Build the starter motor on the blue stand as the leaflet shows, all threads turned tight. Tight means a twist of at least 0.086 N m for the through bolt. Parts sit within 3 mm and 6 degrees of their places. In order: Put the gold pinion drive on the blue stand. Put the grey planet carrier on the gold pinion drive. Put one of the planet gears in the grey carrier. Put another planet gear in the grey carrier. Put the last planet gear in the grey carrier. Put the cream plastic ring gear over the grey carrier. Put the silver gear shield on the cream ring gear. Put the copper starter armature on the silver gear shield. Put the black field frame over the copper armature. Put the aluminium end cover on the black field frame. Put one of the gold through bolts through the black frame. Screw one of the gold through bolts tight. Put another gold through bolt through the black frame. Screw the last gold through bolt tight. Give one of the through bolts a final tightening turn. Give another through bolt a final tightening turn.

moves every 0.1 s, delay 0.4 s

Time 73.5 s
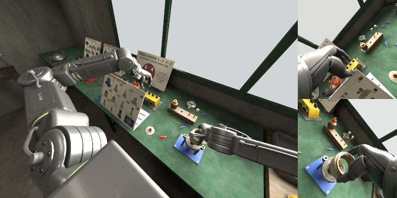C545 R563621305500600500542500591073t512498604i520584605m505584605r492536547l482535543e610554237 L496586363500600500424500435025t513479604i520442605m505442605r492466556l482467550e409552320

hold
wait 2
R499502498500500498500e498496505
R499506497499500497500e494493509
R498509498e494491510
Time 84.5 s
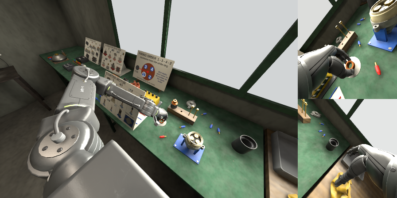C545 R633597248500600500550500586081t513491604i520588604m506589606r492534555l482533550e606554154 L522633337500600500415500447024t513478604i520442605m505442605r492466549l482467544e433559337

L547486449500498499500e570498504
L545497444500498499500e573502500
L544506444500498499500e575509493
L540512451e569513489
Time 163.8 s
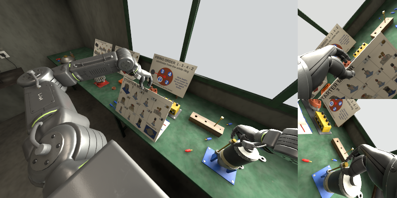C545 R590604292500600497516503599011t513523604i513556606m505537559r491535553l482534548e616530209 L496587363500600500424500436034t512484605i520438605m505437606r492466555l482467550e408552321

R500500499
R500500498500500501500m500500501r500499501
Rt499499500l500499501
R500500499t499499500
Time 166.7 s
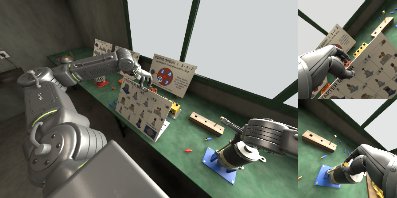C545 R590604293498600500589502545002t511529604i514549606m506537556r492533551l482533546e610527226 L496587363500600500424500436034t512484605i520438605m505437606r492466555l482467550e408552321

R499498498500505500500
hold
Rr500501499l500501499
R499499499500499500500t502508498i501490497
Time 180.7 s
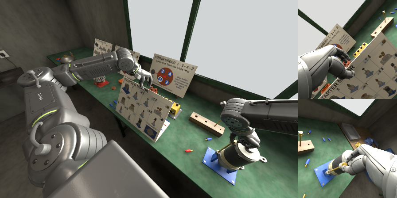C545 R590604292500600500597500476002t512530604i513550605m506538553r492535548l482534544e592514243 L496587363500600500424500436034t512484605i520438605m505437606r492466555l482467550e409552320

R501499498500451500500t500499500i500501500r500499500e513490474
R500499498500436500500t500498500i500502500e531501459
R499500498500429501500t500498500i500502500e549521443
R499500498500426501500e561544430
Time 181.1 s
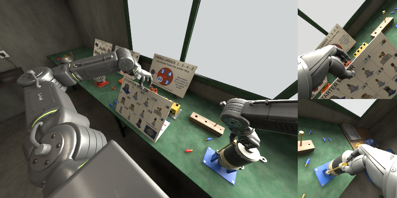C545 R590604292500600500598500479003t513529604i513551605m506538553r492535548l482534544e592514243 L496587363500600500424500436034t512484605i520438605m505437606r492466555l482467550e408552320

R500500498501426501500e558558424
R501499498502426500500e546560426
R502499497502427500500i500501500m500500502r500500501l500500501
R502499497502432500500t500499500r500500503
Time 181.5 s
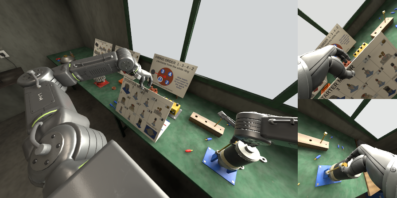C545 R591604292500600499592501538007t513526604i513553605m506538553r492534548l482534544e601513232 L496587363500600500424500436034t512484605i520438605m505437606r492466555l482467550e409552320

R501499498502438500500m500499503e506510475
R501498501503449501500l500500501e505514487
R501498501503466501500l500500501
hold
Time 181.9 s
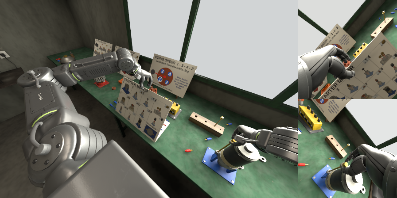C545 R590604292500600498534502594008t513525604i513554605m506538554r492534548l482534544e616530210 L496587363500600500424500436034t512484605i520438605m505437606r492466555l482467550e408552321

Rt498500500
Rt498499500
hold
Rt498499500i500498500m499500506r500500505l501499505
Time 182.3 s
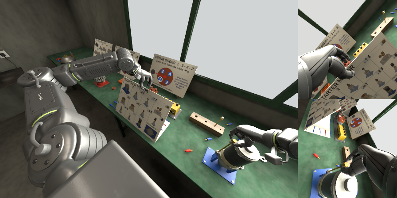C545 R590604292501600499475501597008t514525604i513555605m506537556r492534551l482534545e618534203 L496587363500600500424500436034t512484605i520438605m505437606r492466555l482467550e409552321

Rt499503501i500495500
R500499499500501500500
R500499499500502500500t499503500i500495500l500500501
R500499499500504500500i500497499
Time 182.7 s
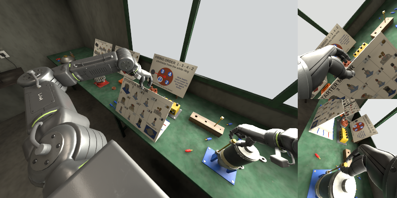C545 R590604292500600500469500595007t514526604i513555605m506537556r492534551l482534545e618535203 L496587363500600500424500436034t512484605i520438605m505437606r492466555l482467550e408552321

R500500499500506500500t500506498i501492498m500500499r500500499l500500499
R500500498500510500500t501511496i502488495m500500497r500500497l500500498e500502501
R499500498499523500500t501513495i502487495e503511498
R500500498499540500500t501514495i502486495m500500497l501500498
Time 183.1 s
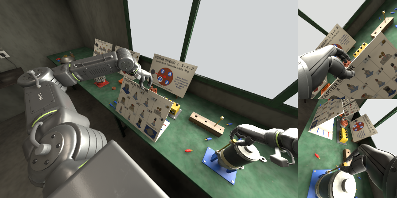C545 R590604292500600500470500595004t513528605i513552606m505537562r492534556l482533550e618535203 L496587363500600500424500436034t512484605i520438605m505437606r492466555l482467550e408552321

R500499498500556500500t502513496m500500497r499500498l501500498
R500499499502566499500t503511496r499500498
R500499499502570499500m500500497r500500498l500500498e493498543
R500499500502572499500e483480558
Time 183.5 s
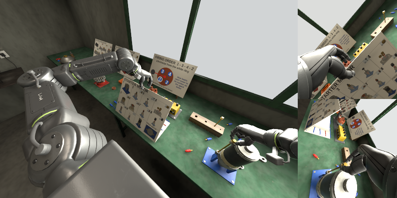C545 R590604292500600499481501598002t512529604i513550605m505537560r492534553l482533549e618535203 L496587363500600500424500436034t512484605i520438605m505437606r492466555l482467550e408552320

R500499499501573499500m500500498r500500498l500500498e470460569
R500499499500573498500t501512496m500500498r500500498e455448574
R500499498499573498500e444446572
R500499498499573498500m500500498r500501498l500501499e436451567
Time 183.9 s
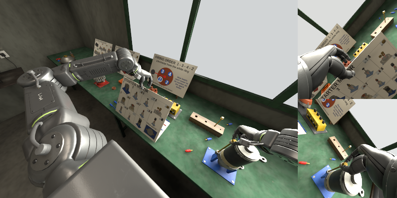C545 R590604292499600498545502589001t513530604i513551606m505537557r492534551l483533547e618538209 L496587363500600500424500436034t512484605i520438605m505437606r492466555l482467550e408552320

R500498498499561498500e443464552
R500498498500540498500
hold
Rt502513496m500501499r500501499l500501499
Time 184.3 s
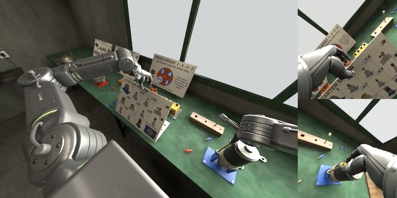C545 R590604292498600500592502539002t513529604i513550605m505537555r492534549l482533545e607524230 L496587363500600500424500436034t512484605i520438605m505437606r492466555l482467550e408552320

hold
hold
R499499499500496500500t502511497i502491497
R500499499500489500500t500503499i500497499
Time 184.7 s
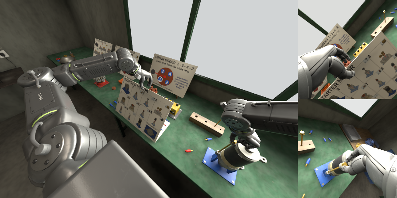C545 R591604292500600500597500477002t513529604i513550605m505537553r492535548l482534544e594515242 L496587363500600500424500436034t512484605i520438605m505437606r492466555l482467550e409552320

R500499498500470500500t500499500i500501500e506492486
R501499498500451500500t500498500
R500500498500436500500t500498500i500501500e526496460
R499500498500429501500t500498500i500502500e545517445
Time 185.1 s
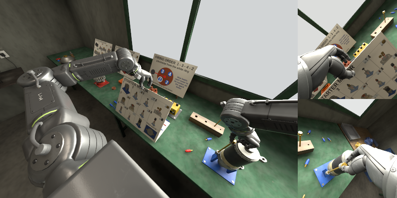C545 R591604292500600500597500476002t513529604i513549605m505538553r492536547l482535543e593515243 L496587363500600500424500436034t512484605i520438605m505437606r492466555l482467550e408552320

R499500498500427501500t499497500i499503500e557539432
R499499498500426501500e558556425
R501499497501426500500t500499500e547561426
R502499497502427500500i500501500m500500503r500499503l500500502e531548437
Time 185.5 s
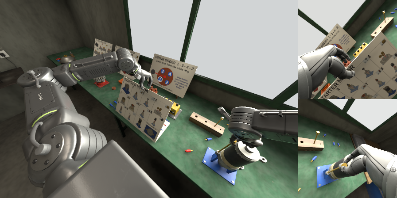C545 R591604292500600500598500519006t513526605i513551606m505538553r492536547l482535543e597512236 L496587363500600500424500436034t512484605i520438605m505437606r492466555l482467550e409552320

R502500497502432500500m500499505l500499503
R502499499502438501500m500499503e507513475
R502498500503449501500m500500502r500500502
R502497501503467501500i500499499m500500502l500500501e504513493
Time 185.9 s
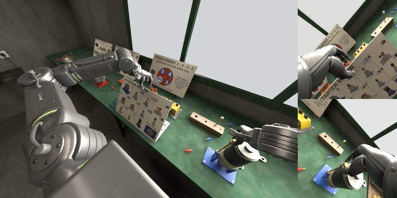C545 R590604292499600497553503585010t513524605i513554606m505538553r492536547l482535543e613526215 L496587363500600500424500436034t512484605i520438605m505437606r492466555l482467550e408552321

R502498501r500500502l500500501
Rt498499500
Rm500500501
Rt497498500r500499501l501499501
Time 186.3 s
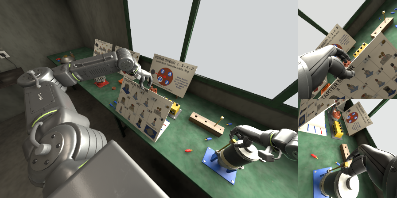C545 R590604292501600498484502599010t514524605i513556606m505537556r492535550l482534546e617533204 L496587363500600500424500436034t512484605i520438605m505437606r492466555l482467550e408552321

Rt497500500m500500504r500499503l501499503
Rt498503500i500497500
hold
R500500499500502500500t499503500i500496500l500500501
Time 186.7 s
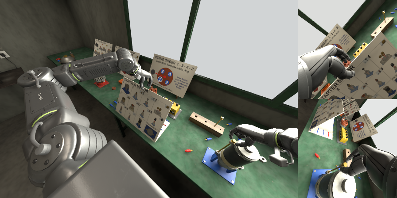C545 R590604292500600500470500595008t514525604i513555605m505537558r492535552l482534547e618535203 L496587363500600500424500436034t512484605i520438605m505437606r492466555l482467550e408552321

R500499499500503500500t500503500i501496500
R499499499500506500500t500498500
R499500498500510500500t500502499i500498499e500502500
R499501498500523500500t501508498i501493498m500500499r500500499l500500499e502511499
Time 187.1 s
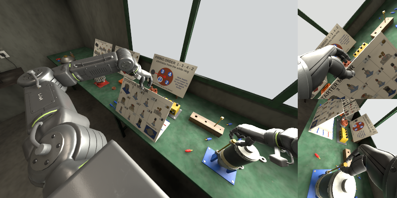C545 R591604292500600500470500595005t513527604i513553605m505537562r492534555l482533550e618536203 L496587363500600500424500436034t512484605i520438605m505437606r492466555l482467550e408552321

R499501497500540500500t501513496i502489496m500500497r500500497l500500498e503517502
R500499498500555500500i502488496l501500498
R500499499501566500500i502487495m500500497l501500498
R500498500502571499500m500500497r500500498l501500498e493495544
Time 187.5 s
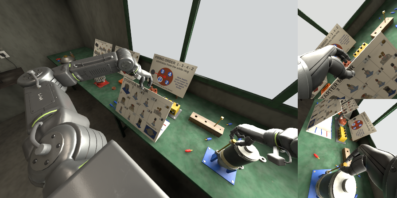C545 R590604292500600500475500597004t513527604i513551605m505537562r492534555l482533550e618535203 L496587363500600500424500436034t512484605i520438605m505437606r492466555l482467550e408552320

R500499500502573499500r500500498l500500498e483477559
R500499500501573498500t502510497i501488496m500500497r500500498l500500498e470457570
R500499499500573498500e456447574
R501498499499573498500i502488496m500500498r500500498l500500498e445445572
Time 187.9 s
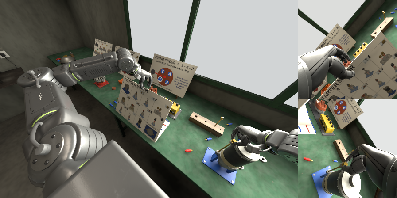C545 R590604292499600498526502597001t512531604i514551605m505537559r492534552l483533548e619539205 L496587363500600500424500436034t512484605i520438605m505437606r492466555l482467550e408552320

R501498498499573498500t503511496i502488496m500500498e439452565
R501498498499561498500e447466550
R500498498500540498500m500501498r499501499l500501499
hold
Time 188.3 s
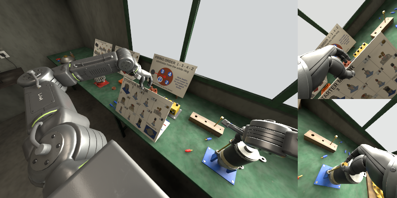C545 R590605292498600500588502548002t512530604i513551605m506537556r492533550l483533546e612529225 L496587363500600500424500436034t512484605i520438605m505437606r492466555l482467550e408552321

hold
hold
R500498499t502513496r500501499l500501499
Rt501510497i501492497
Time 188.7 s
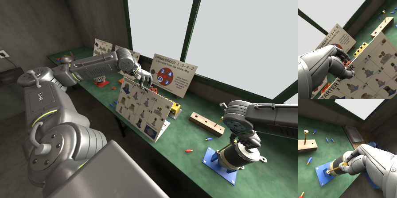C545 R591604292499600500598501481002t513529604i513550605m506537554r492534549l482533544e596517241 L496587363500600500424500436034t512484605i520438605m505437606r492466555l482467550e409552320

R500499499500496500500t500503499i500497499l501500500e497496501
R500499498500489500500t500499500i500501500r500499501l500499501e496492498
R501499498500470500500t500498500i500501500
R501499498500451500500t500498500i500502500e511488475
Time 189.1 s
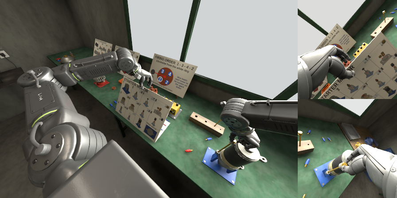C545 R590604292500600500597500475003t513529604i513550605m506538553r491534548l482534543e594516243 L496586363500600500424500436034t512484605i520438605m505437606r492466555l482467550e408552320

R500500498500436500500t500498500e526496460
R499500498500429500500e544516445
R498500498500426501500e557539432
R499499498501426501500t500499500m500500501e558556424
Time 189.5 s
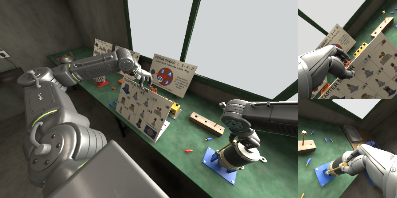C545 R591604292500600500599500486005t513527604i513551605m506538553r492534548l482534544e594514242 L496587363500600500424500436034t512484605i520438605m505437606r492466555l482467550e408552320

R502499497501426500500e547559426
R502499497502427500500m500500502r500500501l501500501e532551436
R502499497502431500500
R502499498502437501500r500500501e508518473
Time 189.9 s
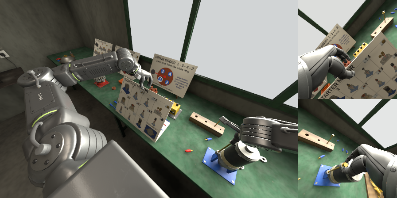C545 R590604292499600499582501557008t513525604i513553605m506538553r492534548l482534544e605517227 L496587363500600500424500436034t512484605i520438605m505437606r492466555l482467550e409552320

R502498500503449501500m500499501r500500501
R501498501503468501500
R501498501502484501500
hold
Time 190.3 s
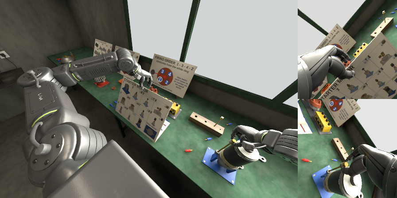C545 R590605292500600497515503599009t513525604i513555605m506538554r492534549l482534545e617532207 L496587363500600500424500436034t512484605i520438605m505437606r492466555l482467550e408552321

Rt498499500
hold
hold
Rt498500500i500499500m500499507r500500505l500499505
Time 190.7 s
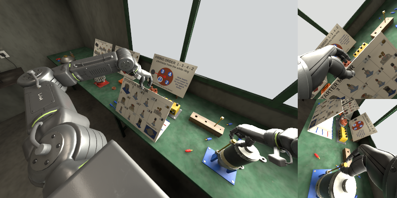C545 R590604292501600500471500596008t514525604i513553605m506537555r492534550l482534545e618535203 L496587363500600500424500436034t512484605i520438605m505437606r492466555l482467550e408552321

R501500498500501500500t499503500i500496500
R500500498500502500500
R500500499500504500500t499503500i500496500r500500502
R500500499500507500500t500503501i500501500
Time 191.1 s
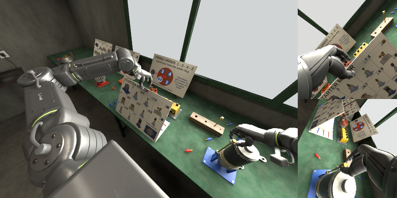C545 R590604292500600500470500595007t514525604i513553605m506537555r492534550l482534545e618535203 L496587363500600500424500436034t512484605i520438605m505437606r492466555l482467550e408552321

R500500498500512500500t500499500i500498499e501504499
R500500498500527500500t501504498i501494498m500501499r500500499e503514498
R499500498500543500500t501509496i502488496m500500498r500500498l500500498
R500499499501558499500t501512496i502485495m500500497r500500497l501500498
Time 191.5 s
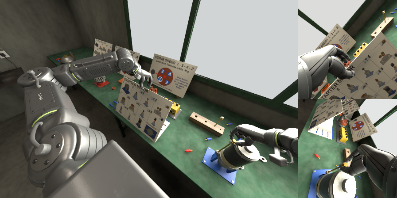C545 R590604292500600500472500596003t513528604i513551606m506536562r492534555l482533550e618535203 L496587363500600500424500436034t512484605i520438605m505437606r492466555l482467550e408552320

R500498499502567499500
R500498500502571499500t501509497m500500497r500500498l501500498e491490547
R500499500502572499500t501510497r500500498e479469562
R500499499501573499500m500500497r500500498l500500498e465450572
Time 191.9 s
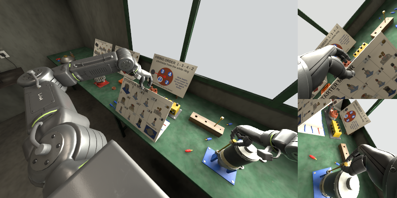C545 R590604292500600498503502600002t513530603i513551605m506537561r492534554l482533549e619538203 L496587363500600500424500436034t512484605i520438605m505437606r492466555l482467550e408552320

R500499499500573498500r500500498l500500498e451443575
R500498498499573498500e440445572
R500498498499573498500m500500497r500500498l500500498e434452565
R500498498499557498500e446467548
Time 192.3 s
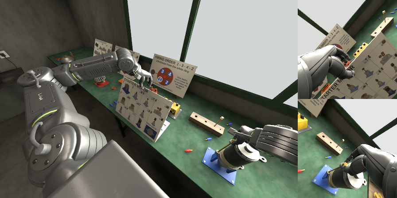C545 R590604292498600500572502570002t513529604i513550605m506537558r492533552l483533547e617536215 L496587363500600500424500436034t512484605i520438605m505437606r492466555l482467550e408552321

R500498498500536498500
Rm500501498r500501499l500501499
hold
hold
